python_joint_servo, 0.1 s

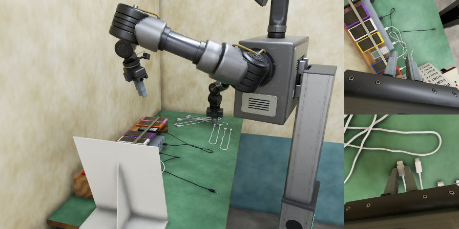R joints 57 45 -87 36 -52 -13 154, 530 -636 16, 8 -28 -96, -96 -29 0, 15. L joints 116 31 -110 96 -69 35 45, 528 185 422, -13 -29 -95, -91 41 0, 20. Torso joints 923. Base. Camera -182 1120 732, 49 -81 -33, -86 -52 0
right.servo_j([0.989, 0.787, -1.514, 0.635, -0.902, -0.224, 2.681])
right.gripper.move(0.015)
left.servo_j([2.026, 0.549, -1.912, 1.674, -1.199, 0.613, 0.777])
left.gripper.move(0.020)
torso.move(0.923)
base.move(0.000, 0.000, 0.000)

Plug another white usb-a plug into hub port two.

right.servo_j([1.008, 0.831, -1.498, 0.722, -0.939, -0.261, 2.708])
right.gripper.move(0.000)
left.servo_j([2.027, 0.550, -1.911, 1.677, -1.199, 0.612, 0.779])
